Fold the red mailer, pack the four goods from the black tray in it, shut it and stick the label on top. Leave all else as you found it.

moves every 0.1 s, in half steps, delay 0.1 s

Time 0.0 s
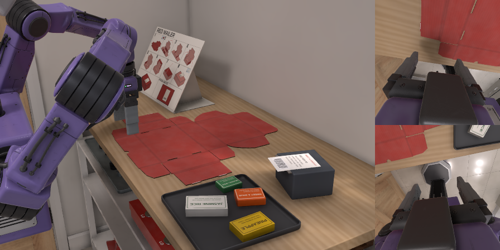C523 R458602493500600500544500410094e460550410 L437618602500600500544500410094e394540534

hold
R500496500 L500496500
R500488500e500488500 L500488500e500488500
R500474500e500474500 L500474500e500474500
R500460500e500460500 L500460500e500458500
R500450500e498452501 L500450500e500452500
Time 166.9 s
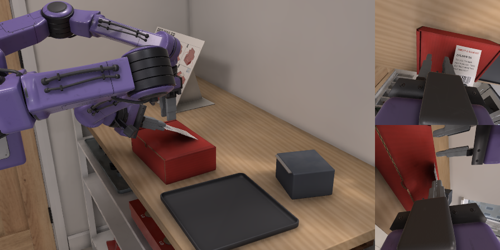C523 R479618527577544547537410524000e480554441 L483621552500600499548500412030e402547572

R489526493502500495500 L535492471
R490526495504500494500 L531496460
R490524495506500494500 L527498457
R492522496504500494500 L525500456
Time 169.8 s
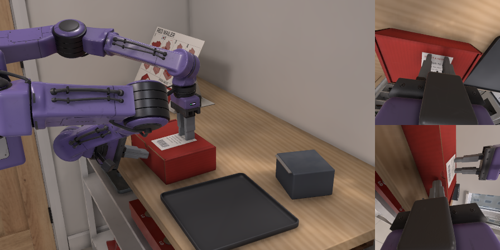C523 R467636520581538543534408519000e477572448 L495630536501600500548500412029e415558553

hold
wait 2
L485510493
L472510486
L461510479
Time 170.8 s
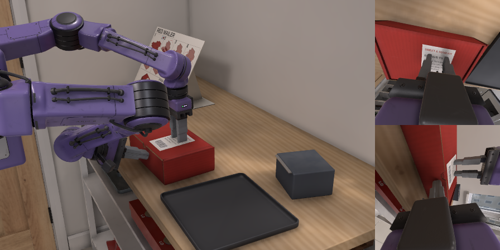C523 R467636520581539544534408519000e477572448 L489630532502600501548500412030e412553559

L458510476
L456510475
L456510475
L456510475
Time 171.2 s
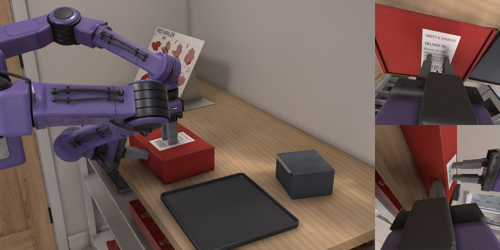C523 R467636520581539544534408519000e477572448 L482631529502600501548500412030e409550563

L458510476
L469510483
hold
L492508494
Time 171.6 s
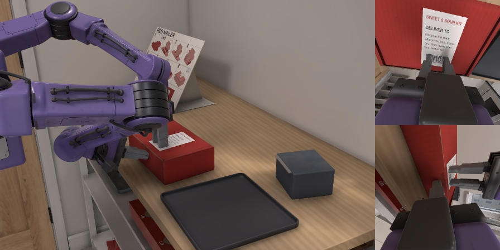C523 R467636520581539544534408519000e477572448 L476631525502600501548500412030e407546565

L495508498
hold
R502496499 L495504498
R495478491 L496482499e494498508
R490458482498500501517 L495456504499500503507
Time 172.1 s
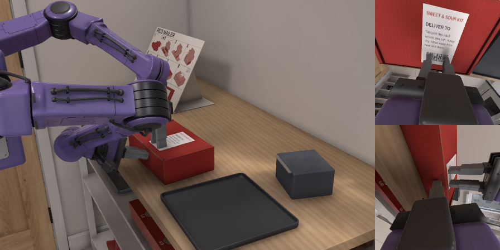C523 R467636520581539544534408519000e477572448 L475631525501600501548500412030e407546565

R494452470493500511500e515474463 L492434513
R502454461488500521527 L483428525500500500513
R514456453484502529500 L474428543
R520454449482502534520 L467430558498500501515e450464545
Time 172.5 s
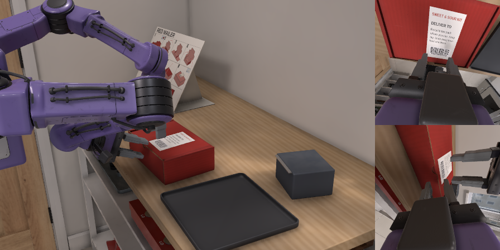C523 R466628515579545542539411523036e480568442 L474621527501600500548500412050e404541567

R524454447482502534500 L463436570e443470549
R525454445480500534519 L458440576501500502514e438472549
R525452443480500534500 L456444576e437474545
R525450443480500534519 L456444576501500502515e436480543
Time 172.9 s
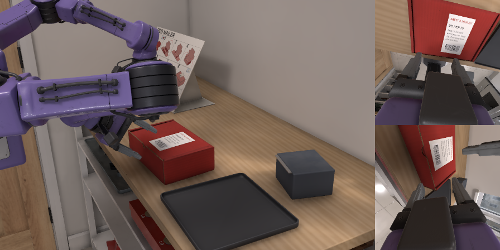C523 R470620505567565535557424532075e483556425 L467609538501600499548499412079e394535576

R523450444482502534500 L456444576
R520454449484502533500 L460446573
R514468466489500523500 L471464552
R507484483493500511500
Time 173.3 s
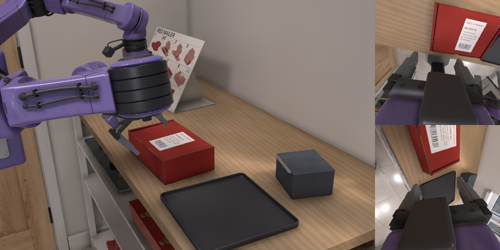C523 R474611495551582527572442539094e480549406 L460599552501600499548499412094e382531583

hold
hold
R503502501
hold
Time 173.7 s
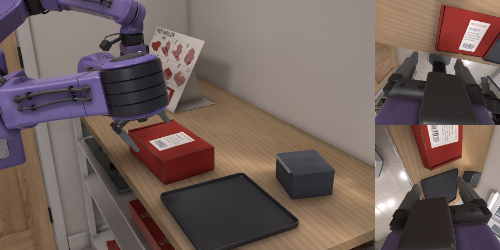C523 R475609493547585525574447541094e479548402 L458597555500600500548500412094e380530584

hold
hold
hold
hold
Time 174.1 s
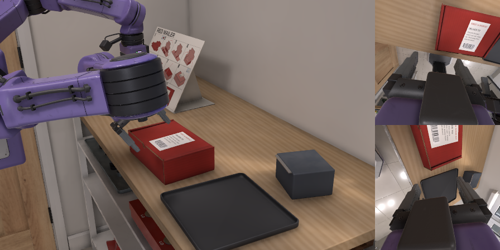C523 R475609493547585525574447541094e479548403 L458597555500600500548500412094e380530584

hold
hold
hold
hold
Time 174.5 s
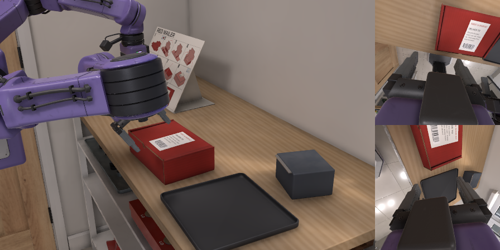C523 R475609493547585525574447541094e479548403 L458597555500600500548500412094e380530584

hold
hold
hold
hold
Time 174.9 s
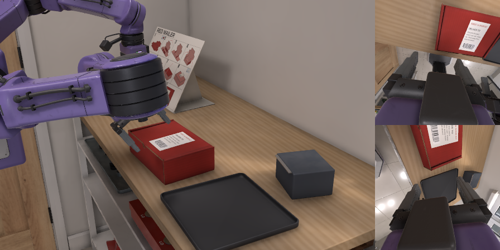C523 R475609493547585525574447541094e479548403 L458597555500600500548500412094e380530584

done
